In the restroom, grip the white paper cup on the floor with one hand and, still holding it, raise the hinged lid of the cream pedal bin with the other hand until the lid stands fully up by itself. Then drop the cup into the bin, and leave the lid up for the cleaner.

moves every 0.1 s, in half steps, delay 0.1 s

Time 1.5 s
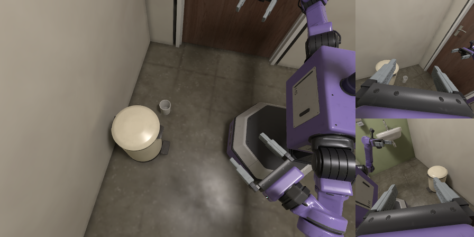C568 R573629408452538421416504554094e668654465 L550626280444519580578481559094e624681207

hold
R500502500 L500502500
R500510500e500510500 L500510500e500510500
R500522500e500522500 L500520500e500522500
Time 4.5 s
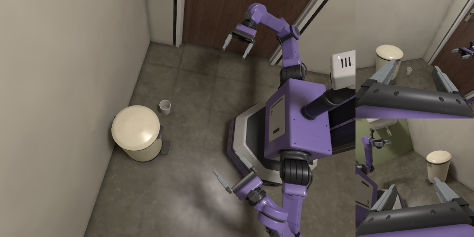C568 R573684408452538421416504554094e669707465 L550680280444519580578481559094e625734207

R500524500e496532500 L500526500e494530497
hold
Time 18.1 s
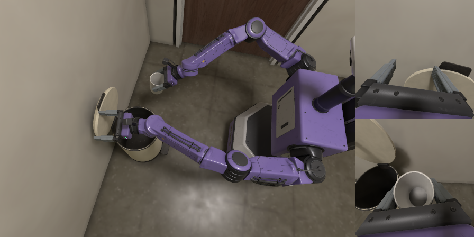C568 R477717388419558498498500600079e593665428 L426681315400504502502500600094e557674275

hold
L492504497
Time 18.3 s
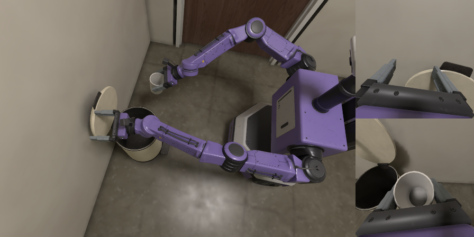C568 R477717388419558498498500600079e593665428 L423681315400499501501500600094e557679284

hold
hold
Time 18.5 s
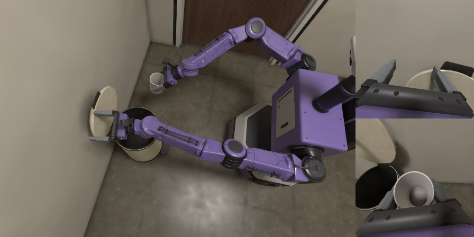C568 R477716388419558498498500600079e593665428 L422681314400498501501500600094e557682288

hold
hold
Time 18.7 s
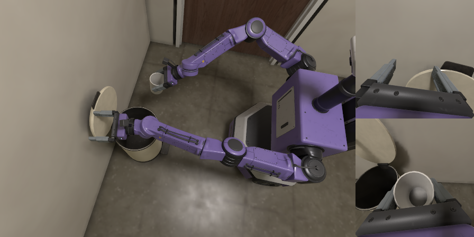C568 R477717388419558498498500600079e593665428 L422681314400498501501500600094e558683290

L502500502
L508498501
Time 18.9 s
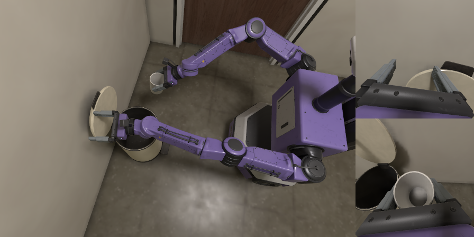C568 R477717388419558498498500600079e593665428 L422681314400498501501500600094e558683290

L518500498
L529504491
